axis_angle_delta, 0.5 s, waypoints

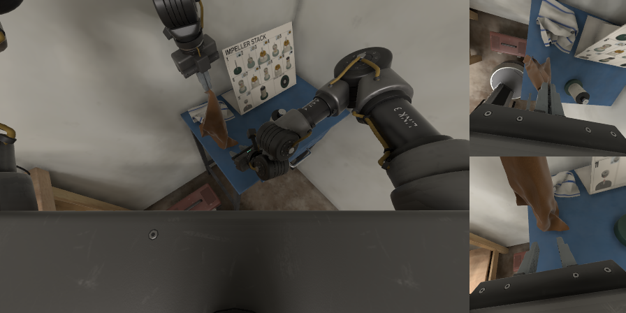R 425 -9 906, 60 44 -67, 59 -81 0, 36. L 552 89 1103, 9 -13 -99, 57 -80 16, 3. Base. Head 0 62. Camera 115 0 1441, 47 0 -88, 0 -100 0

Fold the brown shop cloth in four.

right position: 0.2 0.0 0.1; rotation: 0.61 -0.79 -0.03 1.4
left position: 0.0 -0.1 0.9; rotation: -0.65 -0.75 -0.08 0.5; gripper: 0.3
base: 0.0 0.0 0.0
